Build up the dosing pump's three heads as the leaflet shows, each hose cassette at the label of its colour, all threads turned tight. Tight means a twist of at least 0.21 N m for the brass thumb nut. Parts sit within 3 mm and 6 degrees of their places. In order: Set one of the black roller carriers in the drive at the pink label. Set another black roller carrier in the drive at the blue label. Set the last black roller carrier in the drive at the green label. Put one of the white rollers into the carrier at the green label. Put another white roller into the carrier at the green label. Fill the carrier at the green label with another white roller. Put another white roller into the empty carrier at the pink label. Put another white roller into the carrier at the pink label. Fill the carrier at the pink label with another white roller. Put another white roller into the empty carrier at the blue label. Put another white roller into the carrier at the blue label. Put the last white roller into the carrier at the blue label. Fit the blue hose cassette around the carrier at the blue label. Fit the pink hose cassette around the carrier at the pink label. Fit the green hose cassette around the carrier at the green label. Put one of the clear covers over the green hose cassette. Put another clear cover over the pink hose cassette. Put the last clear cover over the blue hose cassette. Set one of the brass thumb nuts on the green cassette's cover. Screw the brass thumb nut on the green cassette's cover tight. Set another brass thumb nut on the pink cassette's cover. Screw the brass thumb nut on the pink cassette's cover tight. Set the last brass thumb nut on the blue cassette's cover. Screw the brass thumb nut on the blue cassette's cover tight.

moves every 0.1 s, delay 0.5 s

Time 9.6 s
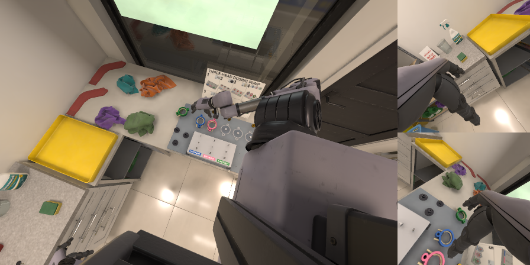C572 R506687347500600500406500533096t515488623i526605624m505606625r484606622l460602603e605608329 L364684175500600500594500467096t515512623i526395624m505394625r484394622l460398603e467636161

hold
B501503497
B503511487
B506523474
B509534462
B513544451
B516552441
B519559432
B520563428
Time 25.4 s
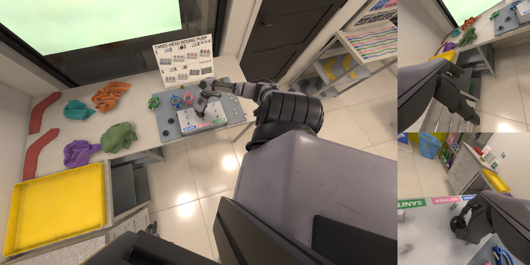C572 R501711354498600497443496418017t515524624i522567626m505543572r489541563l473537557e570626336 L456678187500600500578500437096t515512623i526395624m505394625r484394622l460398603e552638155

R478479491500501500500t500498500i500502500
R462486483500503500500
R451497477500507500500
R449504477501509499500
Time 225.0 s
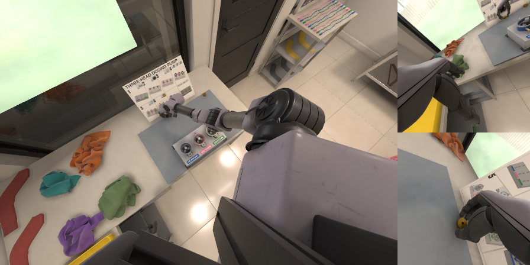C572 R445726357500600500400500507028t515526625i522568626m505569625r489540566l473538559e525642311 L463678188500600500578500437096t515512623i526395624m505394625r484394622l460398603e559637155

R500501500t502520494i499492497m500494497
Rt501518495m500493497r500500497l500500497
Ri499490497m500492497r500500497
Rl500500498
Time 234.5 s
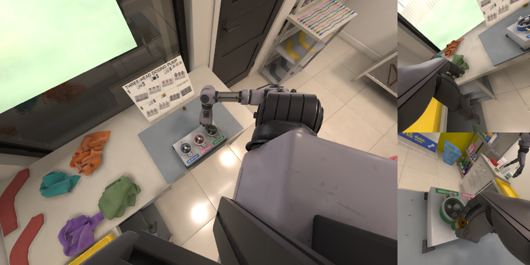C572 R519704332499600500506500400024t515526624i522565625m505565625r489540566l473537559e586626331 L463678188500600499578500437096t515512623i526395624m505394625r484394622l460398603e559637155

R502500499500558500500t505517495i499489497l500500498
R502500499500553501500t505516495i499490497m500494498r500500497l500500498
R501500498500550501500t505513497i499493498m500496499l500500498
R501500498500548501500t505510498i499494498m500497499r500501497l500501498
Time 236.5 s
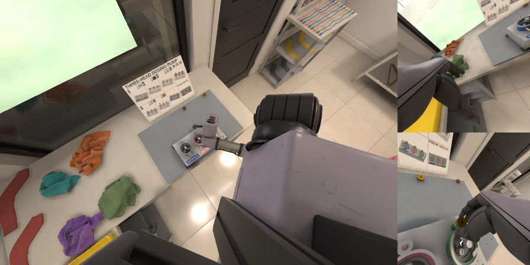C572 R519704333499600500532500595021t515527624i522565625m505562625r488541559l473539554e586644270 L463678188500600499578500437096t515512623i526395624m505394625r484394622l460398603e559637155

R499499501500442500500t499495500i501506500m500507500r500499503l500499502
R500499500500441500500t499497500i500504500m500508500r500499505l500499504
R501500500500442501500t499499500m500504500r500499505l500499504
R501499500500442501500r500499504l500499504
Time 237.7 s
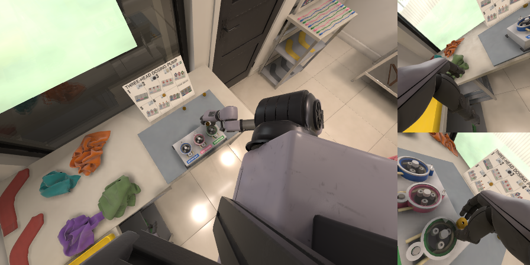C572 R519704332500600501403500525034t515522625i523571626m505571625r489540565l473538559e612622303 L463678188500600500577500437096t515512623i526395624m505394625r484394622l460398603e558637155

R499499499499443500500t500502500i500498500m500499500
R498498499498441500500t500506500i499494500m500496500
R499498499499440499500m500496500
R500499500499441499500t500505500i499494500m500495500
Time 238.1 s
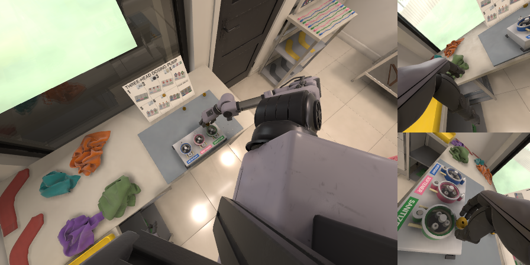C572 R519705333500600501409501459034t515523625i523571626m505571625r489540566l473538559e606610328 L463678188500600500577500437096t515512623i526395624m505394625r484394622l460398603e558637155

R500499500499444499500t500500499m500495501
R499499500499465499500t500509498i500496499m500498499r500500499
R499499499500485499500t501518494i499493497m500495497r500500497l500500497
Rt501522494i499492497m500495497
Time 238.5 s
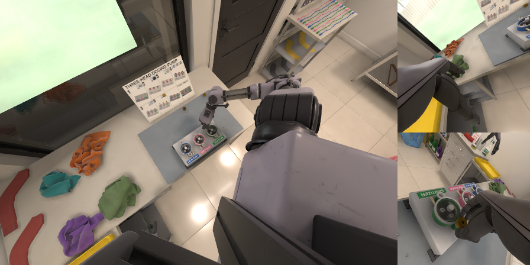C572 R519705332499600501465501406027t515526625i522568626m505569625r489540566l473538559e594616335 L463678188500600499578500437096t515512623i526395624m505394625r484394622l460398603e559637155

Rt502518494m500496498r500500497
R500499499500503499500t502518495i499490498m500496499r500500497l500500498
R500500499500522499500t502517495l500500498
R501500499500544499500i499491497r500500497l500500498
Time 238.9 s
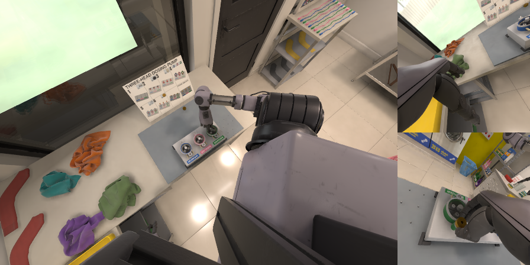C572 R519704333499600500526500404022t515527624i522564626m505564625r489540565l473538559e580633326 L463678188500600499578500437096t515512623i526395624m505394625r484394622l460398603e559637155

R501500499499556500500t502515496i499492497m500498499l500501498
R501500499499559500500t503513497i499493498m500498499r500501497l500501498
R501500499499558500500t503512497i499494498m500499499l500501498
R501500499500558500500r500501498l500501498
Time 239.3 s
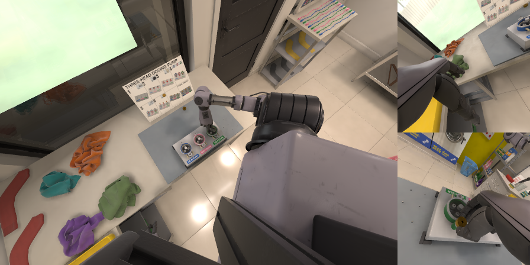C572 R518704333499600501522501403020t515529624i522565626m505563624r489540561l473538556e579633325 L463678188500600500578500437096t515512623i526395624m505394625r484394622l460398603e559637155

R500500499500555501500r500501498
R500500498500550502500t503512497i499492498m500497499l500501499
R499500498500547501500t503514496i499491498m500496499r500501499
R499500498500547501500t503515496
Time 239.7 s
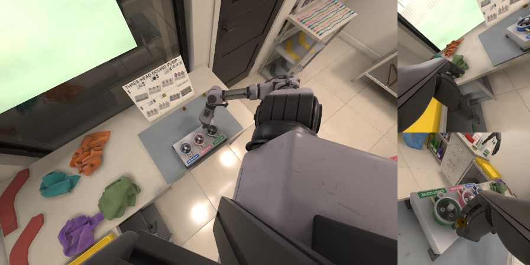C572 R519704333501600501448501415020t514529624i522565625m505563624r488541558l473539553e593617335 L463678188500600500577500437096t515512623i526395624m505394625r484394622l460398603e558637155

R499500498501548501500
R499500499501552500500t504514496
R499500499501556500500
R498500499501558500500t504512497i499493498m500498499
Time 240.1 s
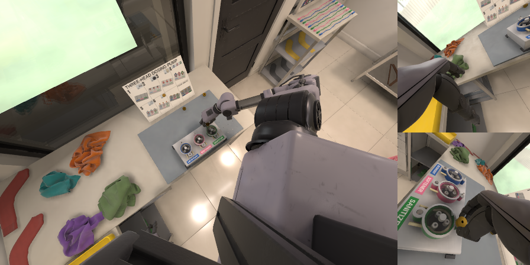C572 R519704333501600500404501473020t514529624i522565625m505564624r488542556l472540551e606609330 L463678188500600500578500437096t515512623i526395624m505394625r484394622l460398603e558637155

R498500499501560500500
R498500500501560500500t503511497
R498500500501559499500t502508498i500494499m500498500
R498500500501560499500t501503500i500498500m500499500
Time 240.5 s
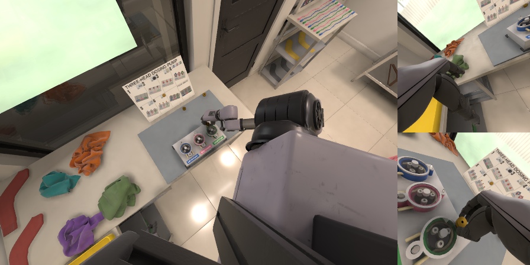C572 R519704333500600499409501542020t514529624i522565626m505563624r488543556l472540551e612621304 L463678188500600500578500437096t515512623i526395624m505394625r484394622l460398603e558637155

R498500500501552499500t499500500i500501500m500501500
R499500500501514499500t501500500
R500500500500470499500t501500500i500501500m500501500
R503500500500448499500t501499500i500502500
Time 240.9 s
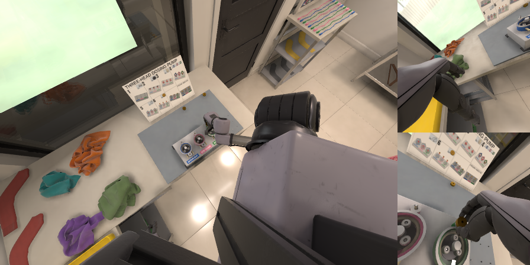C572 R519705333499600499470501595020t515529624i522565626m505564624r488543556l472540551e602635278 L463678188500600499578500437096t515512623i526395624m505394625r484394622l460398603e559637155

R501500501500443500500t499497500i500504500m500503500
R499500500500442500500t500495499i501506499m500505500r500499503l500499502
R500499500500442500500t500496500i500504500r500499505l501498505
R501499500500442501500t500498500i500501500m500502501r500499505l501498506
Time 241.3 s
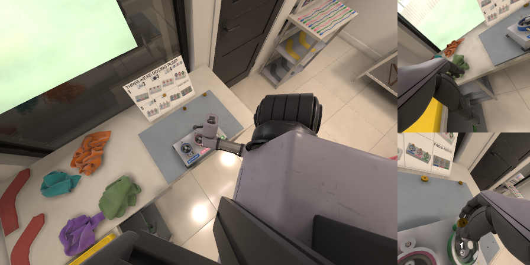C572 R518705333499600500511500599023t515527625i522566626m505566624r488543556l472540551e587644270 L462678188500600500578500437096t515512623i526395624m505394625r484394622l460398603e559637155

R500499501499443501500m500501501r500499506l500499505
R499499501499447500500r500499505l500500503
R499499501500451500500r500499504l500500502
R500500501500452500500
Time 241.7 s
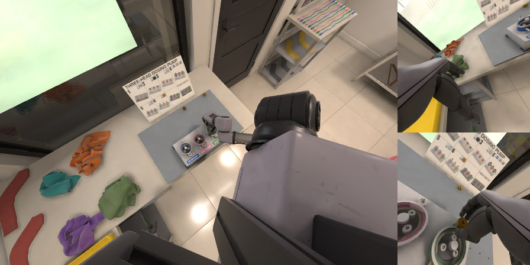C572 R519705332501600500435500576031t515524624i523571625m505569624r488542557l472539552e605633282 L463678188500600500577500437096t515512623i526395624m505394625r484394622l460398603e558637155

R500501501499453500500
R499500501499452499500
R499499500499449499500
R499498499499444500500t500502500i500498500m500498500
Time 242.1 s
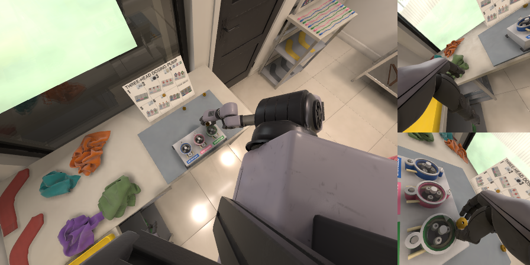C572 R519704332500600500400500507034t515522624i523571626m505571625r489541564l473538558e612619309 L463678188500600500577500437096t515512623i526395624m505394625r484394622l460398603e558637155

R499498499498442500500t500506500i499495500m500495500
R499499499498441499500i499495500m500495500
R499500499499441499500t500505500i499494500m500495500
R499499500500448499500t500503499i500498499m500499499
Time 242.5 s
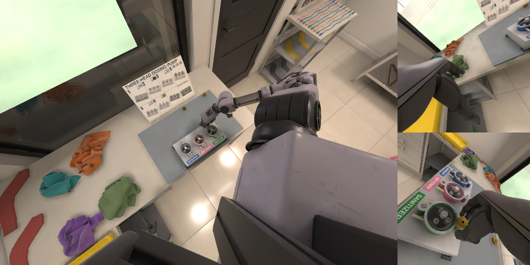C572 R519705333500600501418501443034t515522624i523571625m505571625r489540566l473538559e603609333 L463678188500600500578500437096t515512623i526395624m505394625r484394622l460398603e559637155

R499499500500488499500t501511497i500496498m500497498r500500498l500500499
R500500500499530498500t501515496i500494498m500495498r500500497l500500497
R503499501499552499500t501519494i499493498m500494498r500500497
R502499499500557499500t504520493i499490497m500494497r500500497l500500498
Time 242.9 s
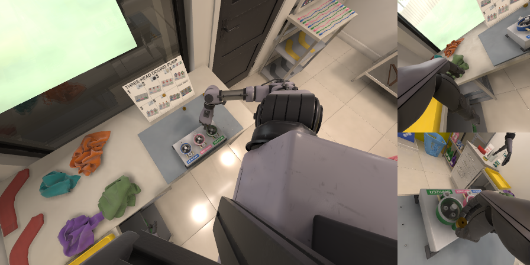C572 R519705333499600500486500401025t515527625i522566626m505566625r489540566l473538559e590621333 L463678188500600499578500437096t515512623i526395624m505394625r484394622l460398603e559637155

R502500499500559500500t505520494i499488497m500493498r500500497l500500498
R501500498499558500500t506518495i499489497r500500497l500500498
R501500498499553501500t506517495m500494498r500501497l500500498
R501500498500550501500t505515496i499492498m500495498r500501497l500501498
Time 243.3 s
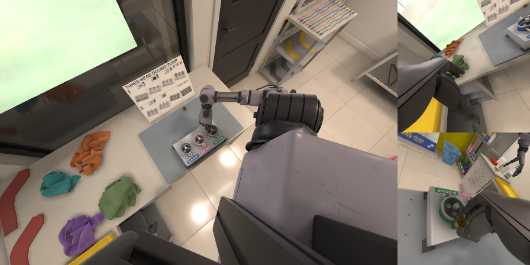C572 R518705333500600500486500401019t513530624i522565625m505562624r489540563l473538557e586627330 L463678188500600500578500437096t515512623i526395624m505394625r484394622l460398603e559637155

R501500497500548501500t505513496i499493498m500497499l500501498
R500500497500547501500t504511497i499494498m500498499r500501498l500501498
R500500497500547500500t504510497m500498499
R499500497500552500500m500498499r500501499l500501499
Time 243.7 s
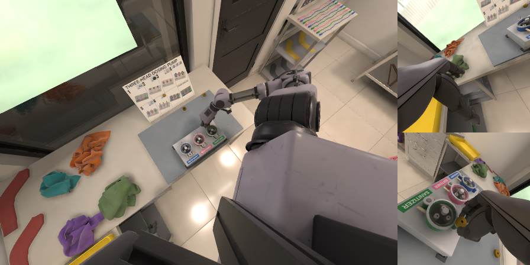C572 R519705333501600500418501442018t513530624i522564625m505561624r489540560l473538555e599610336 L463678188500600500577500437096t515512623i526395624m505394625r484394622l460398603e558637155

R499500498501557500500t505509498r500501499l500501499
R499500498501558500500t505510498
R498500498501559500500t505511497i499492498m500497498
R498500498501560500500
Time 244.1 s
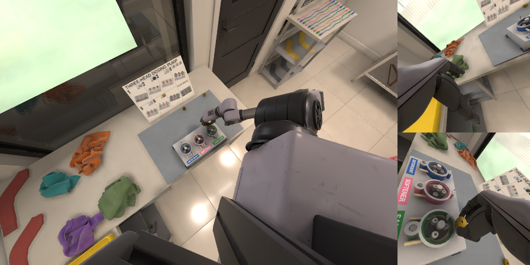C572 R519705333500600500400500506019t514529624i522565625m505562624r488542557l473539552e610615317 L463678188500600500578500437096t515512623i526395624m505394625r484394622l460398603e558637155

R497500499501560500500m500497499
R497499499501560500500t504512497m500496499
R497499500500559499500t503510498i499494499m500497500
R497500500500559499500t501503499i500498499m500499499
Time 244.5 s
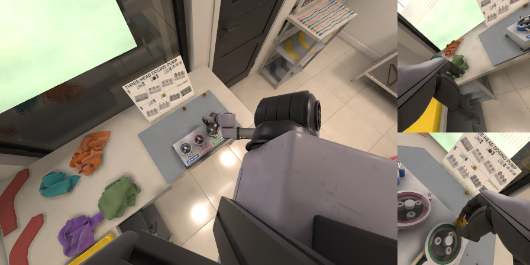C572 R519705333500600499434501575019t515529624i522565625m505562624r488543555l472540551e609628290 L463678188500600500578500437096t515512623i526395624m505394625r484394622l460398603e558637155

R497499500501551499500t500500499i500501500m500501500
R497499500501513499500t501500500m500502500
R498499501500471499500t501500500i500501500
R501500500500448499500t501500500i500502500m500500499
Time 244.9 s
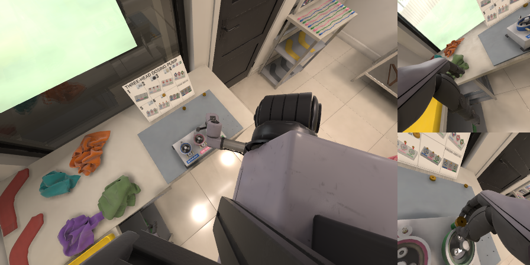C572 R519705332499600500512500599019t515530624i522565625m505561624r488543555l472540551e591641271 L463678188500600499578500437096t515512623i526395624m505394625r484394622l460398603e559637155

R500500500500442500500t500498500i500503500m500502499
R499499500500442501500t500496500i500504500m500504500
R500499500500442501500t500496500i500502500m500504500
R501500500500442501500i500501500m500502500r500499502l500499502
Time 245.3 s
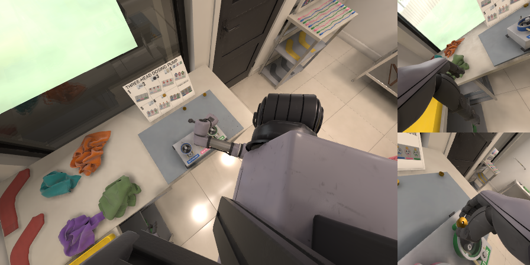C572 R519705333500600500551500586023t515527624i522566625m505564624r488543555l472540551e576648271 L463678188500600500578500437096t515512623i526395624m505394625r484394622l460398603e559637155

R500500500500443501500m500502501r500499505l500499504
R500499501499442501500i500501500r500499505l501498505
R499499501499442500500m500502501r500499505l500499505
R499499501500447500500r500499505l500499504
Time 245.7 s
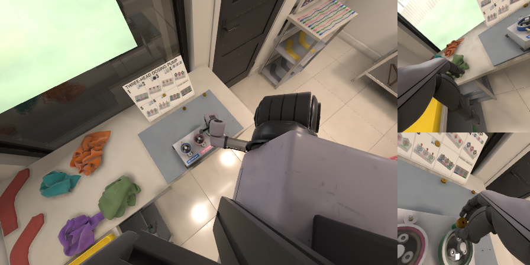C572 R519705332501600500470500596029t515524624i523570625m505567624r488543555l472540551e595639273 L463678188500600500577500437096t515512623i526395624m505394625r484394622l460398603e558637155

R499500500499451501500r500499505l500500503
R500500500499453500500
R500500502499453499500
R500500501499452499500
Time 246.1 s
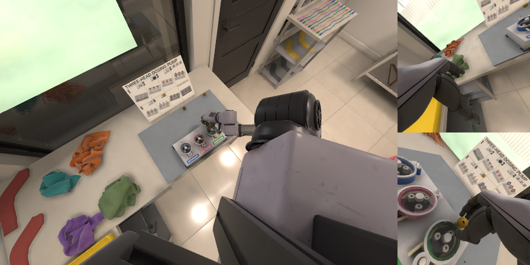C572 R519705332500600500410500543032t515523624i523571625m505570625r488542560l473538556e611626295 L463678188500600500577500437096t515512623i526395624m505394625r484394622l460398603e558637155

R499499500499449500500
R499498499499445500500t500501500i500499500m500499500
R499498499498442499500t500504500i500495500m500496500
R499499499498442499500
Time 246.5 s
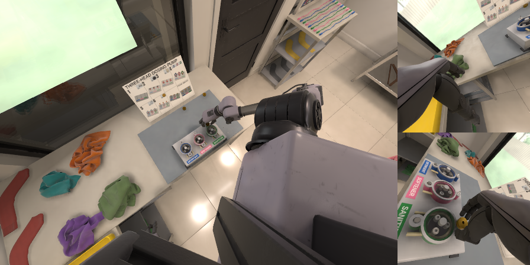C572 R519705332500600501404500473033t515523624i523571625m505571625r489540566l473538559e609613322 L463678188500600500577500437096t515512623i526395624m505394625r484394622l460398603e558637155

R499499499499440499500t500504500i500495500m500496500
R499499500500444499500t500503500i500496500m500496500
R499499500499465498500t500502500i500499500m500499500
R499499500499486498500t500512497i500495498m500497498r500500498l500500499
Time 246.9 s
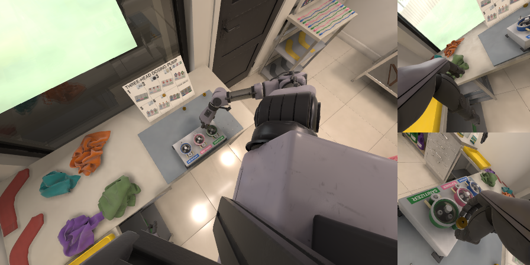C572 R519705333499600502446501416032t515523624i523570625m505570625r489540566l473538559e597612336 L463678188500600500578500437096t515512623i526395624m505394625r484394622l460398603e559637155

Rt502522493i499490497m500492497r500500497l500500497
Rm500493497r500500497
R501499499500504499500t502520494i499488497m500493498r500500497l500500498
R501500499501523500500m500493498r500500497l500500498
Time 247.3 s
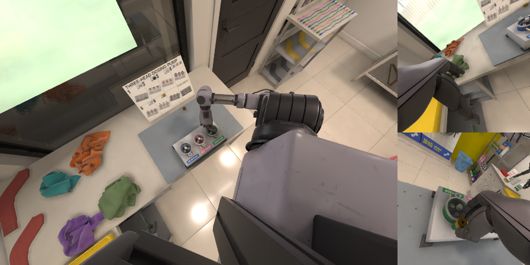C572 R519705332498600500522500403023t516526624i522565625m505565625r489540566l473538559e582631327 L463678188500600499578500437096t515512623i526395624m505394625r484394622l460398603e559637155

R501500499501544500500r500500497l500500498
R501500500500556500500t503518494i499491497m500496498r500500497l500500498
R501500500499559500500t504515496i499493498m500497499r500501497l500501498
R501500500499559501500t504513496i499494498m500498499l500501498
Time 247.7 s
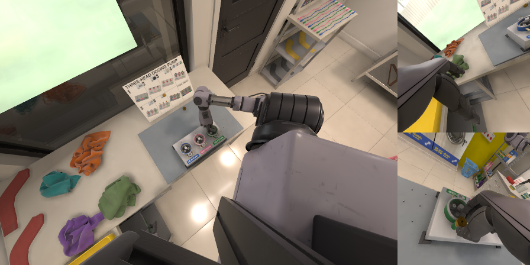C572 R518705333500600500527500404019t515530624i522564625m505562623r489540563l473538557e578634325 L463678188500600500578500437096t515512623i526395624m505394625r484394622l460398603e559637155

R501500499500558500500t504511497r500501498l500501498
R501500499500555500500r500501498l500501498
R500500498500551501500i499492498
R500500498500548502500t503512497i499491498r500501499l500501499
